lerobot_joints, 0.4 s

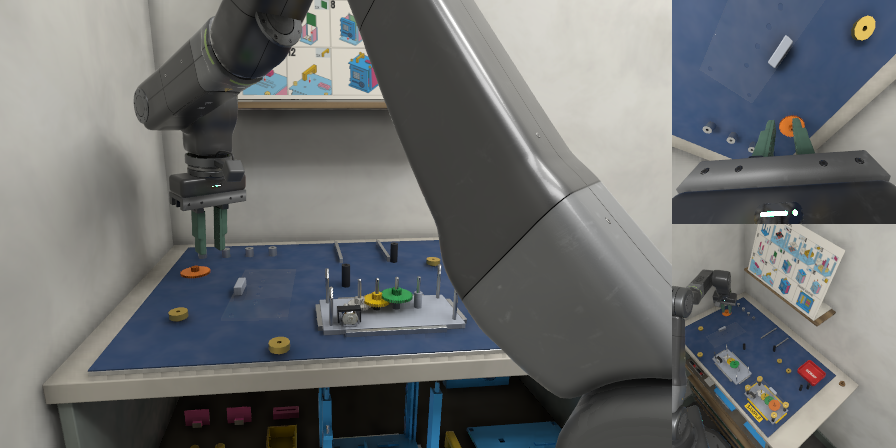R joints -61 46 60 0 68 1, 427 519 867, 6 10 -99, -86 51 0, 24. Torso joints 319. Base. Camera -165 143 1074, 94 25 -25, 26 -97 0
{"j1.pos": -60.6, "j2.pos": 45.5, "j3.pos": 60.3, "j4.pos": -0.1, "j5.pos": 67.6, "j6.pos": 1.0, "grip.pos": 22, "t1.pos": 318.9, "forward.pos": 0.0, "left.pos": 0.0, "turn_left.pos": 0.0}

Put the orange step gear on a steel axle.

{"j1.pos": -61.5, "j2.pos": 52.1, "j3.pos": 51.5, "j4.pos": 0.7, "j5.pos": 70.6, "j6.pos": -3.4, "grip.pos": 22, "t1.pos": 319.0, "forward.pos": 0.0, "left.pos": 0.0, "turn_left.pos": 0.0}
